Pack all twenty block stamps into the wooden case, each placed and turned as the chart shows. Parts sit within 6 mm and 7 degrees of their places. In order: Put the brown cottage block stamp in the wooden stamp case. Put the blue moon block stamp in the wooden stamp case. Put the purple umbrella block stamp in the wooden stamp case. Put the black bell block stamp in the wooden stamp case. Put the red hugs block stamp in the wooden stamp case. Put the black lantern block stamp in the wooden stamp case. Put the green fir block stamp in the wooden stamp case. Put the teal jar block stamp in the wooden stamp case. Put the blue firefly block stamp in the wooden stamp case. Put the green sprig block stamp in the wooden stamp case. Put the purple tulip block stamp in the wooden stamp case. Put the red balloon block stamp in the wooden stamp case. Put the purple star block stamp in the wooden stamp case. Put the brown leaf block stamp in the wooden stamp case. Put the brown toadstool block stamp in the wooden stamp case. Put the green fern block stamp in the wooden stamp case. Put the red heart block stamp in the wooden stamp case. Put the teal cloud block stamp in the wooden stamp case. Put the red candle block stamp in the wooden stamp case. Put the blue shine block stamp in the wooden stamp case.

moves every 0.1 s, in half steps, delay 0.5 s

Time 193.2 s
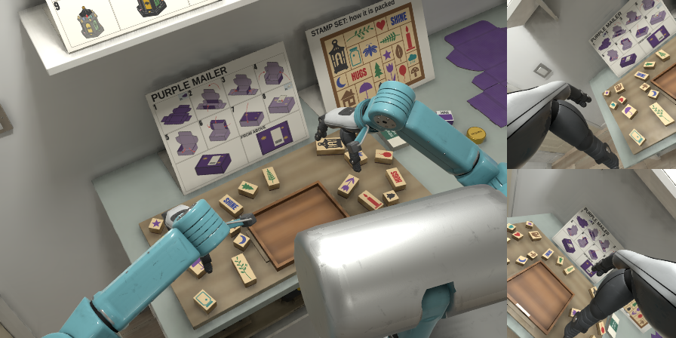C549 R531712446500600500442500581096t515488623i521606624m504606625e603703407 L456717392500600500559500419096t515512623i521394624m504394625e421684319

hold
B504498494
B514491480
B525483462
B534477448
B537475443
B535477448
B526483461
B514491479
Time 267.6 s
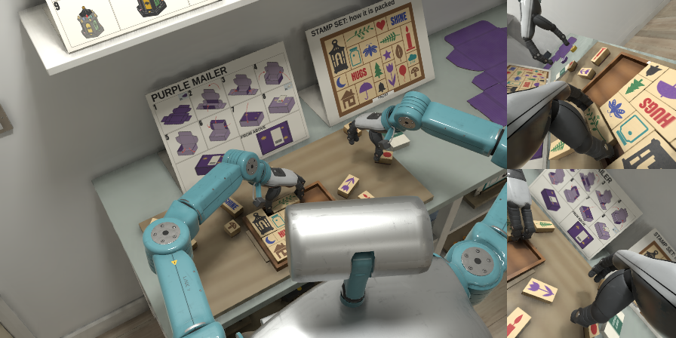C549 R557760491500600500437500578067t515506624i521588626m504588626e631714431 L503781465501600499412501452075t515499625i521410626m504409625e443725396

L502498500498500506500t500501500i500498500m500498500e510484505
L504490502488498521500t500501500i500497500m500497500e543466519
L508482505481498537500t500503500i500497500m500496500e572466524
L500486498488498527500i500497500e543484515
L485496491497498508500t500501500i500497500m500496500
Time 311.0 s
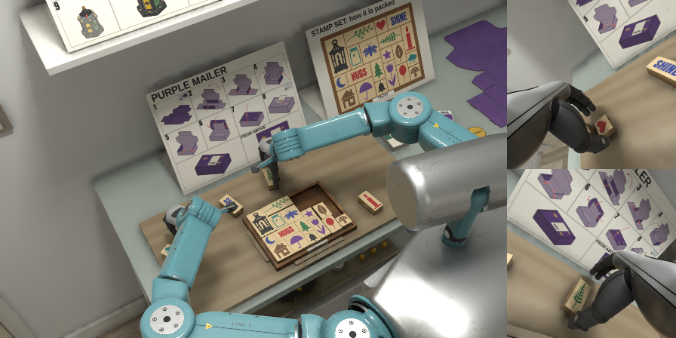C549 R494776489500600500470500595082t515498624i521595625m504595625e574714471 L441776437500600499572499431050t515486624i521421625m504421625e450717348

R500528500t500505500i500495500m500495500
R500518500t500505500i500495500m500495500
Rt500505500i500495500m500495500
Rt500505500i500495500m500495500
Rt500505500i500495500m500495500
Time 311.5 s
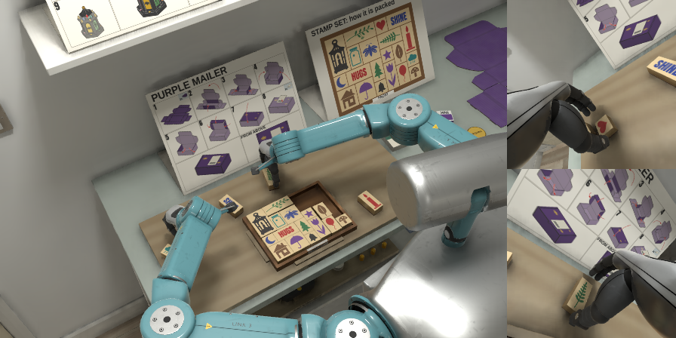C549 R494779489500600500471500596073t515503624i521591625m504591625e574716471 L441776437500600499572500431050t515486624i521421625m504421625e450717348

Rt500502500i500499500m500499500
Rt500507500i500497500
Rt500511500i500495500m500498500
Rt500512500i500494500
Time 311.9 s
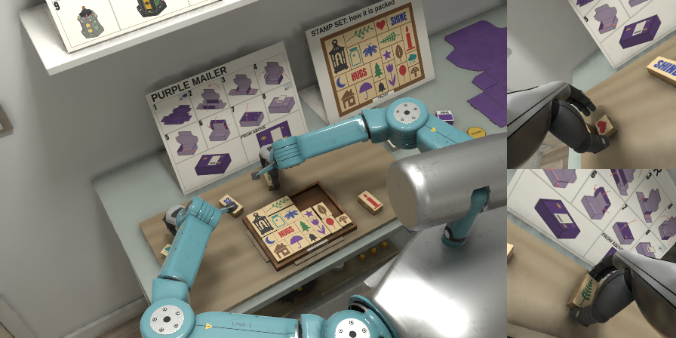C549 R494783489500600500471500596062t515508624i521585625m504585625e573718470 L441776437500600499572500431050t515486624i521421625m504421625e450717348

Ri500493499m500495499
hold
hold
Rt501511499i500493500
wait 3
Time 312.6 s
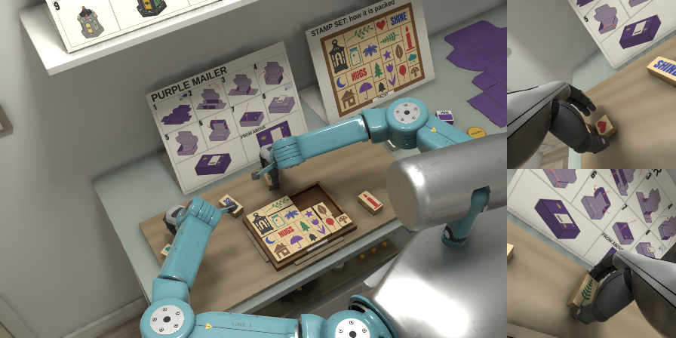C549 R494783489500600500471500596059t515510625i521584625m504585625e573718470 L441776437500600499572500431050t515486624i521421625m504421625e450717348

R500496500
R500480500
R500460498500498500500e504472502
R502448496500492500500e512460507
